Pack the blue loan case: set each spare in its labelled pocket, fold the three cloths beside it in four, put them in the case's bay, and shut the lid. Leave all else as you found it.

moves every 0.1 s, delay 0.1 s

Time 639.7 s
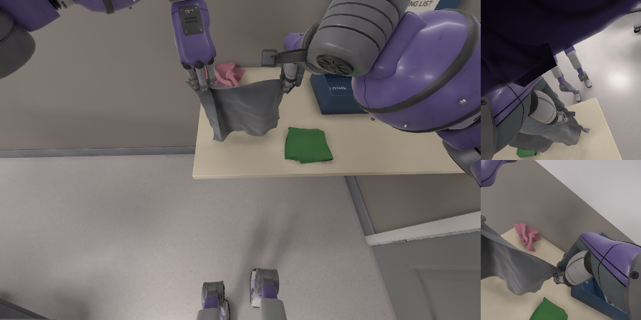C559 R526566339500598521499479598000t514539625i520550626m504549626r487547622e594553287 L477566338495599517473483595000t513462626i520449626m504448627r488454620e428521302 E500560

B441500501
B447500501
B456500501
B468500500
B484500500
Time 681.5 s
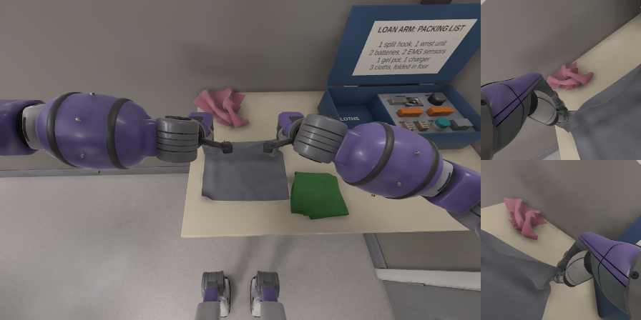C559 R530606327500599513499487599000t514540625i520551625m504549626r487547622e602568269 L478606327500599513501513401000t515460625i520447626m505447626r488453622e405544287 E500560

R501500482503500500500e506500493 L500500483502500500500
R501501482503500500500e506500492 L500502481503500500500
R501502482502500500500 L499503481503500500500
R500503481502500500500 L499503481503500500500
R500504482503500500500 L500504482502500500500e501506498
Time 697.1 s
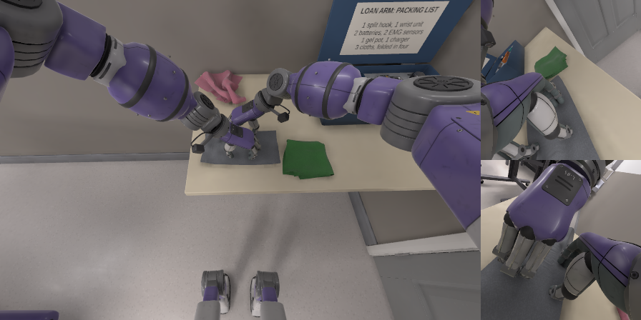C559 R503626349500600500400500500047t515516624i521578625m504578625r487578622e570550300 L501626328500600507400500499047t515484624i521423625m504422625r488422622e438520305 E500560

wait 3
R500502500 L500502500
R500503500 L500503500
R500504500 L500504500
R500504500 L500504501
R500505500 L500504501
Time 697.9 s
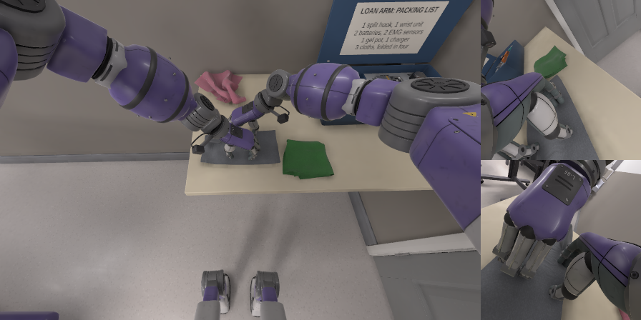C559 R503627349500600500400500500047t515516624i521578625m504578625r487578622e570551300 L501627328500600507400500499047t515484624i521423625m504422625r488422622e438522305 E500560

hold
L499504500i499498501
hold
hold
Rt500501500 Li500497501
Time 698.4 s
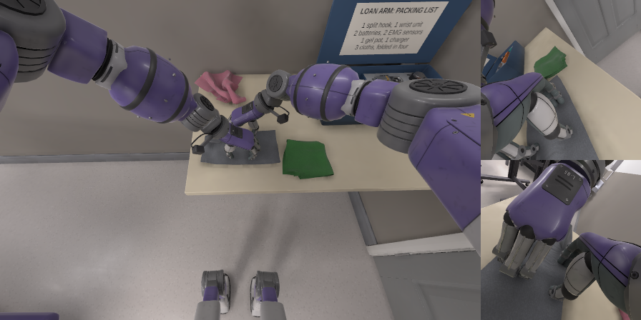C559 R503627349499600500400499500047t515515624i521577625m504577625r487578622e570551301 L502627328501600507400501499047t515485624i521424625m504422625r488422622e437522305 E500560

Rt500504500i500497500m500497500r500496500 Lt500496500i500503500m500504500r500504500
Rt500505500i500496500m500495500r500495500 Lt500495500i500505500m500505500r500505500
Ri500495500r500495500 L499504501t500495500r500505500
Rt500505500i500496500m500495500r500494500 Lt500496500i500505500m500505500r500505500
Ri500496500m500495500r500495500 Lt500496500i500505500m500505500r500505500
Rt500504500i500496500r500494500 Lt500496500r500505500
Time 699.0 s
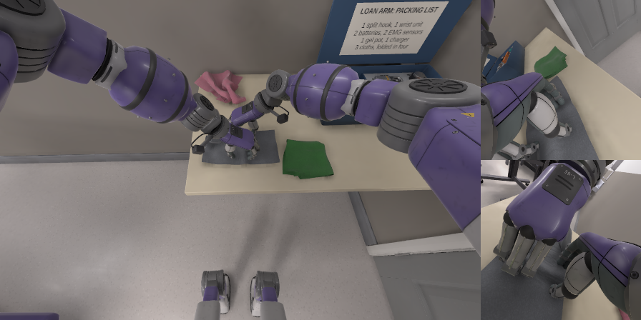C559 R503627349500600500400500500039t515518624i521573625m504572625r487571622e570551301 L502627329501600507400501499037t515479624i521427625m504428625r488428622e437522305 E500560

Rt500505500i500496500m500495500r500494500 Lt500496500i500505500m500505500r500505500
Ri500496500m500495500r500494500 L499503500t500496500i500505500m500505500r500505500
Rt500505500i500496500r500494500 Lt500496500m500505500r500505500
Rt500505500i500496500m500495500r500494500 L499504500t500495500i501505500m500505500r500505500
Rt500505500i500496500m500495500r500494500 Lt500495500i501505500m500505500r500505500
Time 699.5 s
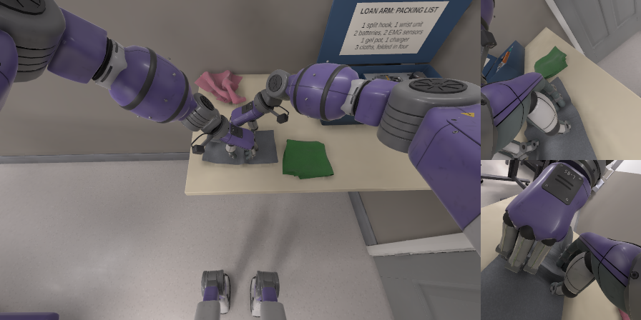C559 R503627349500600500400500500029t515522624i521568625m504565625r487562622e570551301 L502627329501600507400501499026t515475625i520432625m504434625r488436622e437522305 E500560

Rt500506500i500495500m500495500r500494500 Lt500495500m500505500r500505500
Rt500506500i500495500m500495500r500494500 Lt500494500i500505500m500506500r500505500
Rt500506500i500495500m500495500r500494500 Lt501493500i500505500m500506500r500505500
R501504500t500506500i500495500m500495500r500494500 Lt501493499i500505500m500506499r500506500
Rt500506500i500495500m500495500r500494500 Lt501492499i500505500m500506499r500506500
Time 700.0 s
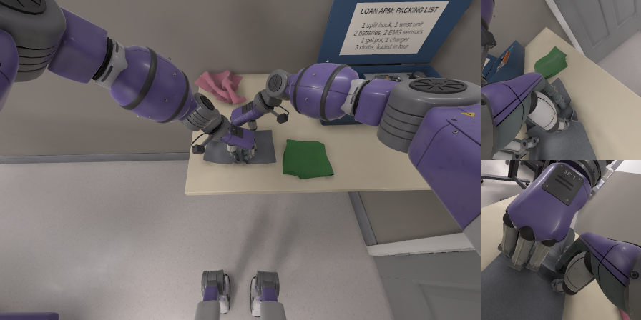C559 R503627349500600500400500500016t515528625i521562626m504557625r487553622e570551301 L502627329501600507400501499015t514469625i521438625m504441626r488443622e437522305 E500560

R501504500t500506500i500494500m500495500 Lt501493499i500505500m500506499r500506500
Rt500507500i500494500m500495500 Lt501494500i500505500m500505500r500506499
Rt500507500i500493500m500495500 Lt501494500i500505500m500505500r500505499
Rt500508499i500492499m500495500 Lt501493500i500505500m500506500
Rt500504499i500491498m500495499 Lt501491499i500506499m500507499
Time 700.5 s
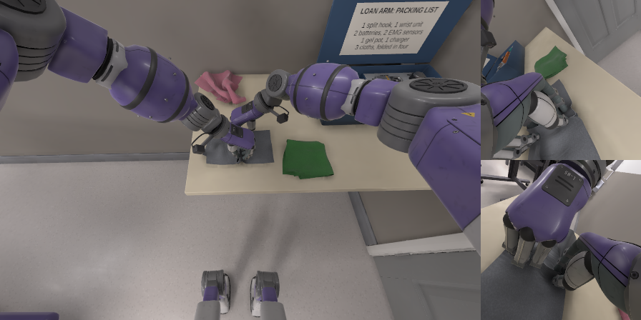C559 R502627349500600500400500500005t515534626i522556627m504551626r487548622e570551301 L502627329500600508400500499003t514464625i521445626m504447626r487451622e438522305 E500560

Rt500507498i499494498m500497498 Lt502490499i500506499
Rt500514496i499492497m500496498 Lt502494498i500503499m500501499
Rt501521494i498489496m501495497 Lt503488496i499505498m501502499
Rt501523492i499488495m501494497 L499504499t504482493i499509496m501505497
Lt504479492i499511496m501506497
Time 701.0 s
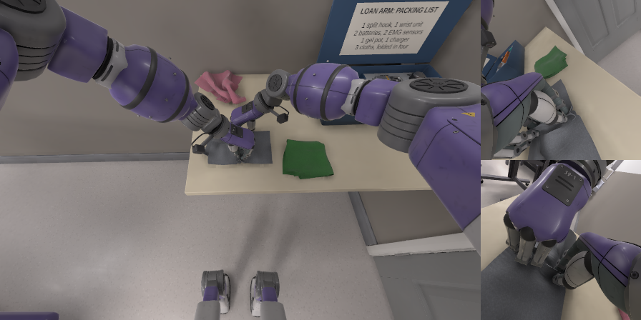C559 R503627349500600500400500500001t516536625i521553626m504550626r487548622e570551301 L502627329500600508400500499000t514458625i521449625m504451625r487452622e438522305 E500560

hold
Ri498487495m500493496
R501504499 L499504499
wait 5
R501505500
hold
hold
L499505500
R501504500
L498504499
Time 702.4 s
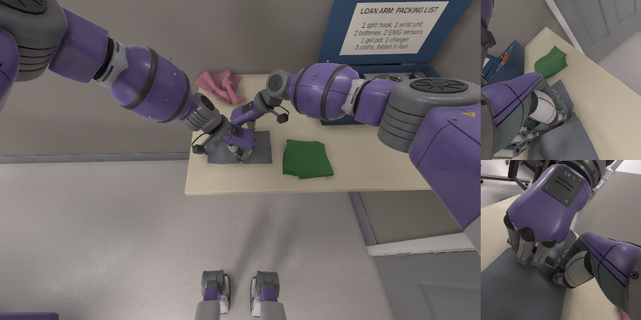C559 R503627349500600500400500500001t516536625i522553626m504551626r487548622e570551300 L502627329500600508400500499000t514456624i521450625m504452625r487452622e438522305 E500560

hold
hold
R501505500
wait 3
R500503500 L499499499
R500501500 L499493499
R500500500500499500500 L499489499499500500500
R500499500 L500488500
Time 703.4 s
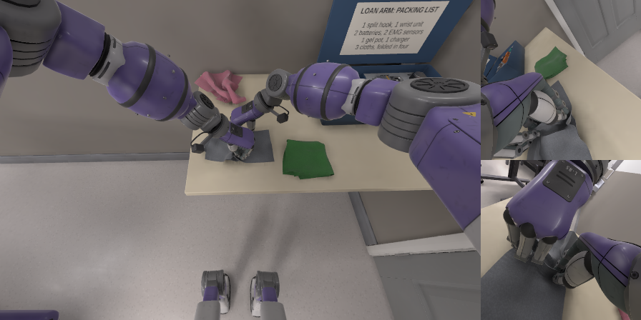C559 R503627349500600500400500499001t516536625i522553626m504551626r487548622e570551300 L501625328500600507400500499000t514456624i521449625m504452625r487452621e437519305 E500560

L500492500
R500499500
R500500500 L500500500
Lt502492497i499505498m500501499r500498500
Lm500500499r500497500
